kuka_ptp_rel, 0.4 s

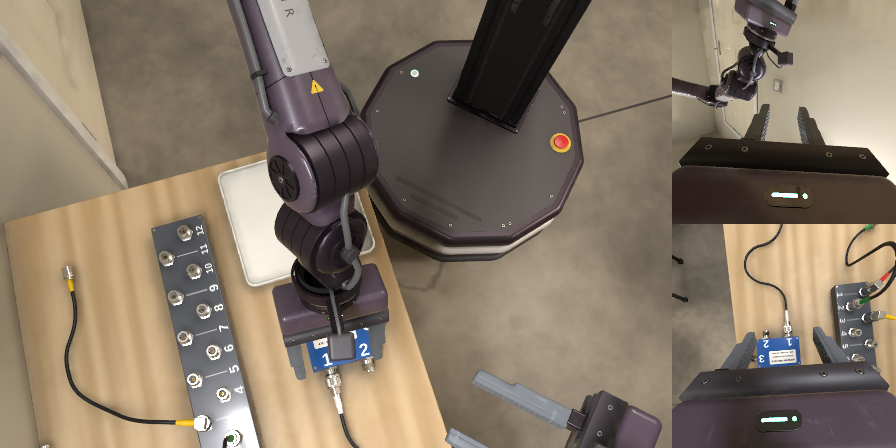R joints 106 14 -122 76 -40 8 -65, 652 -3 116, 37 29 -88, 68 -73 5, 78. L joints 91 42 -90 59 -17 72 74, 661 121 352, 0 -100 -9, 100 0 0, 38. Torso joints 693. Camera 725 31 895, -26 -14 -96, -48 88 0

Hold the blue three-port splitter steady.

R: PTP_REL {A1 -4.19, A2 -0.26, A3 -0.66, A4 -0.56, A5 1.20, A6 -0.34, A7 -0.07}
R: GRIP(110.0)
L: GRIP(38.7)
